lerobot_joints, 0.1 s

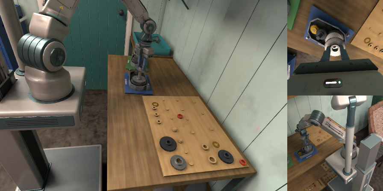R joints -61 36 -40 109 31 46 -26, 475 240 931, 0 -1 -100, 49 -87 0, 31. Torso joints 535. Base. Camera 262 -574 1341, 24 77 -59, 97 -19 15
{"j1.pos": -60.6, "j2.pos": 36.3, "j3.pos": -39.9, "j4.pos": 109.1, "j5.pos": 31.4, "j6.pos": 46.2, "j7.pos": -25.5, "grip.pos": 28, "t1.pos": 534.7, "forward.pos": 0.0, "left.pos": 0.0, "turn_left.pos": 0.0}

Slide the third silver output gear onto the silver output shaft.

{"j1.pos": -60.8, "j2.pos": 36.5, "j3.pos": -39.4, "j4.pos": 109.4, "j5.pos": 31.8, "j6.pos": 45.7, "j7.pos": -25.3, "grip.pos": 0, "t1.pos": 534.9, "forward.pos": 0.1, "left.pos": 0.0, "turn_left.pos": 0.0}
